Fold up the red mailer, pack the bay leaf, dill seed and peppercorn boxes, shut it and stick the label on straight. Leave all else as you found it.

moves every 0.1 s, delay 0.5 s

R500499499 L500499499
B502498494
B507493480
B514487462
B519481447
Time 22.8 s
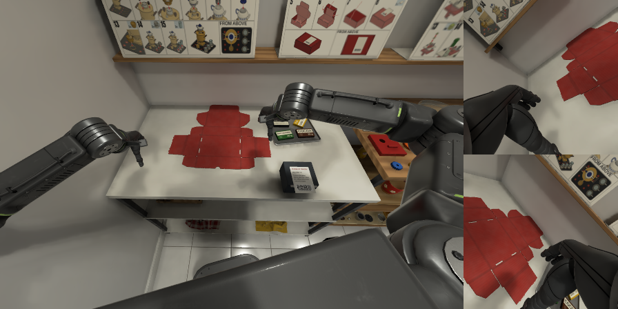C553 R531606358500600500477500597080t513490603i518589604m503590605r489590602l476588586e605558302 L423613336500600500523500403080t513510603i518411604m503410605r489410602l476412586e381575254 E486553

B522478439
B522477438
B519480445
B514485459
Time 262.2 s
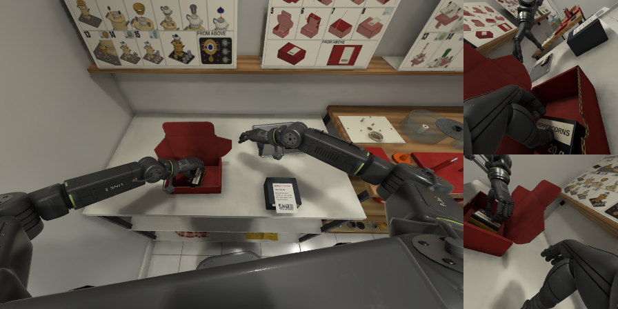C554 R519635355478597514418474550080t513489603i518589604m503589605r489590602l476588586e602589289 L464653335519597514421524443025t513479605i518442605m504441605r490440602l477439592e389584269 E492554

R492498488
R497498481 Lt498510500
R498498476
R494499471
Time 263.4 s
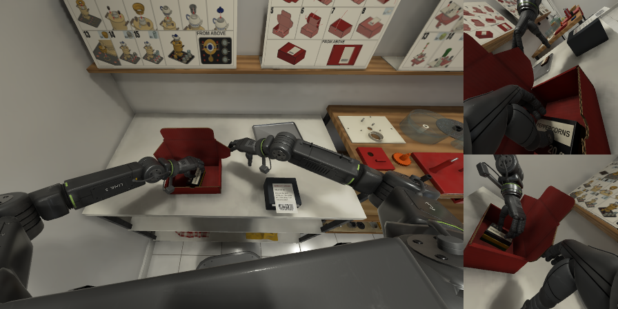C554 R506635341478597514418474551080t513489603i517588604m503589605r489590602l476588586e599596285 L464653335519597514421524443026t513480604i518442605m504441605r490440602l477439592e389584269 E492554

R492499500i503503499
R505499502i503503499
R518499504
R527499510
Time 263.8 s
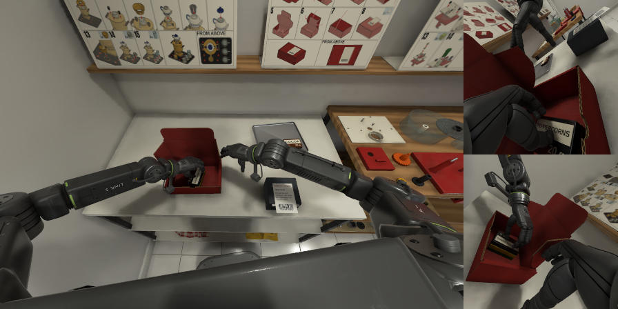C554 R499635336478597514418474551080t513489603i516587604m503589605r489590602l476588586e594600286 L464653335519597514421524443026t513480604i518442605m504441605r490440602l477439592e389584269 E492554

R530499515
R526500516i500500499
R520500513i499499500 Lt499510501
R518500512i498499501
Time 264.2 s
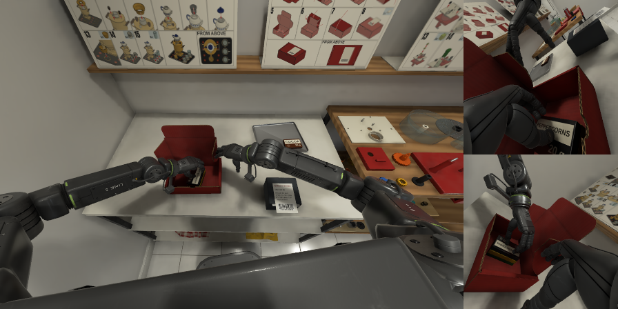C554 R497634336478597514418474551080t513489603i519589604m503589605r489590602l476588586e594600286 L464653335519597514421524443025t513479605i518442605m504441605r490440602l477439592e389584269 E492554

R518500512
R517500511 Lt498511501
R515500509
R509500505 Lt498511500
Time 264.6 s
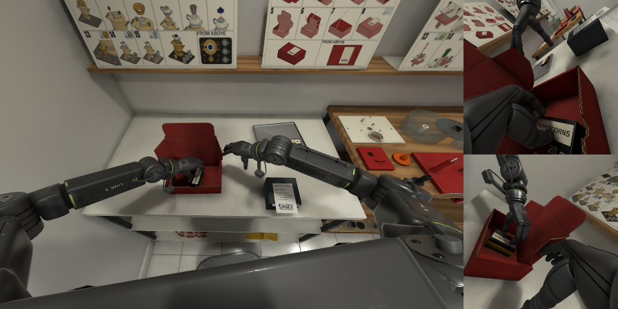C554 R505634340478597514418474551080t513489603i520590603m503589605r489590602l476588586e599596286 L464653335519597514421524443026t513480605i518442605m504441605r490440602l477439592e389584269 E492554

hold
hold
hold
hold
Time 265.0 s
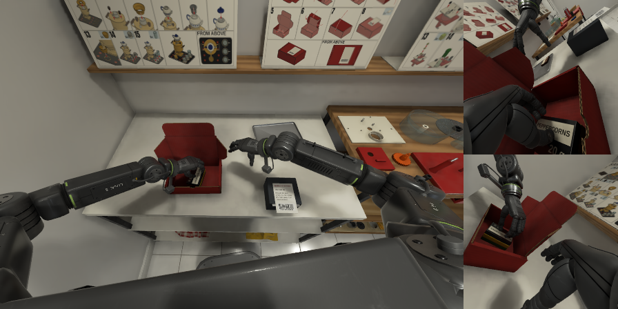C554 R511634344478597514418474551080t513489603i518589604m503589605r489590602l476588586e602593286 L464653335519597514421524443026t513480605i518442605m504441605r490440602l477439592e389584269 E492554

hold
Lt499510501
hold
hold
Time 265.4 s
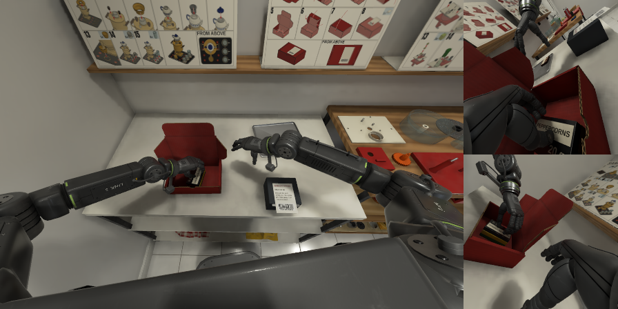C554 R512634345478597514418474551080t513489603i518589604m503589605r489590602l476588586e602592286 L464653335519597514421524443026t513480605i518442605m504441605r490440602l477439592e389584269 E492554

hold
hold
Lt499510502
hold
Lt499509502
hold
hold
hold
hold
Lt499510500
hold
hold
hold
hold
hold
hold
hold
Lt499509501
hold
hold
hold
hold
Lt499508501
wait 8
Lt499507502
hold
hold
Lt499508501
R501497500t500509501i500493501m500496500r500497500l500497502
R503489499t500515501i500488501m500490500r500491500l500493504
R505477497500501501500t499516501i500486501m500488500r500489500l500491505
R503459493499504505500t499514500i500488500m500488500r500489500l501490504 Lt499509500
R497445490498508510500t500513500i500488500m500488500r500489500l501490503
R484436487496513517500t500513500i500489500m500488500r500489500l500490501
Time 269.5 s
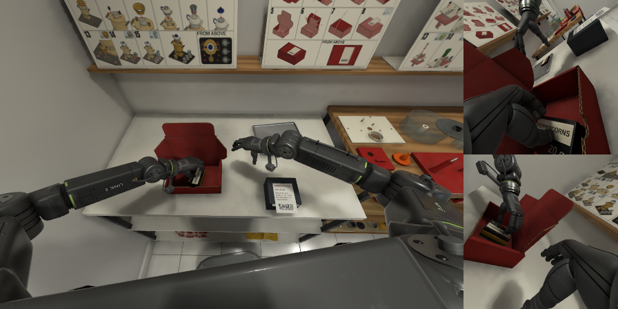C554 R512634345478597514418474551080t513490603i518588605m503589605r489589602l476588586e602592286 L464653335519597514421524443025t513479605i518442605m504441605r490440602l477439592e389584269 E492554

R471435487495518522500t500511500i500488500m500488500r500488500l500488501
R459441492497523524500t500503500i500495500m500489500r500488500l500489500
R450450501500528523500t500502500i500495500m500495500r500495500l500495500
R442460512503534521500t500499500i500499500m500500499r500495500l500496500e427559511
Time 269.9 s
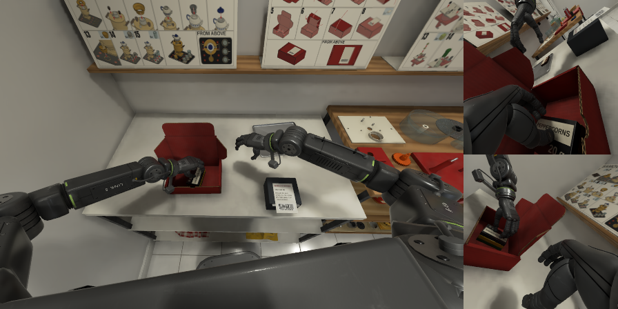C554 R513625343475596514421471554051t512509604i518571605m503574605r489575602l477576591e605589285 L464653335519597514421524443026t513480604i518442605m504441605r490440602l477439592e389584269 E492554

R438467520506538519500t501513497i500491498m500498499
R436474525507540517500t500501500i500499500m500498500
R440480524507537514500t501509498i500495499m500497500
R449491520506530511500t500495502i500504501m500499501
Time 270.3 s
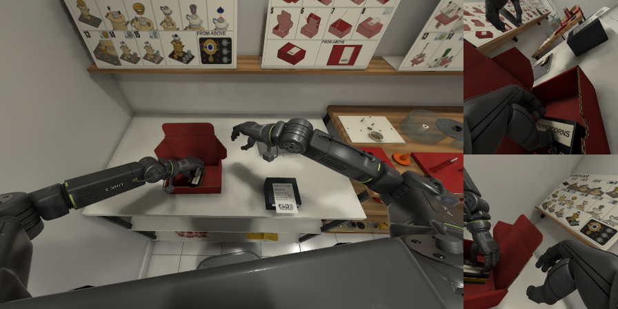C554 R502606341458589518441458569031t513517604i518561605m503561605r489562602l477563592e600595285 L464653335519597514421524443026t512480604i518442605m504441605r490440602l477439592e389584269 E492554

R462503515505522507500t500497501i500502500
R474515510503513504500
R484522507e482507492
R491522504
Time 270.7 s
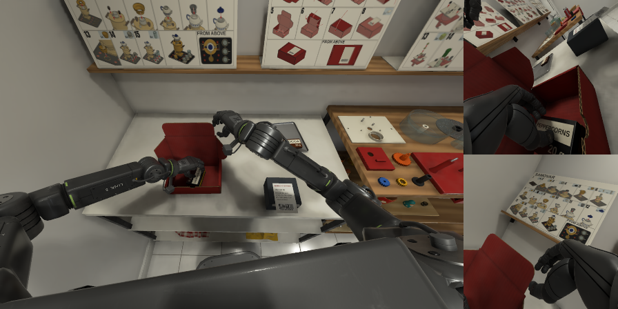C554 R484597349454579540480446582022t513523604i518557605m503559605r489560602l477561592e571612288 L464653335519597514421524443026t513480604i518442605m504441605r490440602l477439592e390584269 E492554

R495517503
R498510501 Lt499508502
R499505500
hold
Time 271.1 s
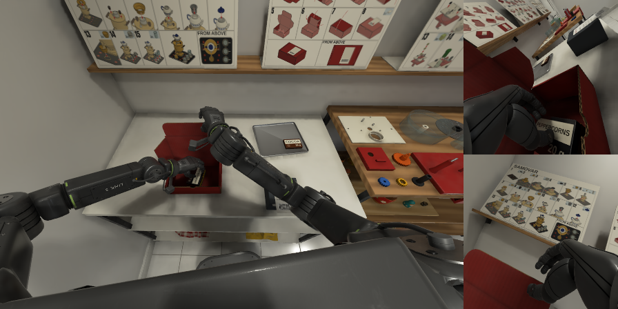C554 R474600353457575551499443582026t513520605i518558605m503559606r489559602l477561592e555617286 L464653335519597514421524443025t513480604i518442605m504441605r490440602l477439592e390584269 E492554

R500501500
Lt499509501
hold
R500500500501500500500t500504500i500497500m500496500r500495500l500496500
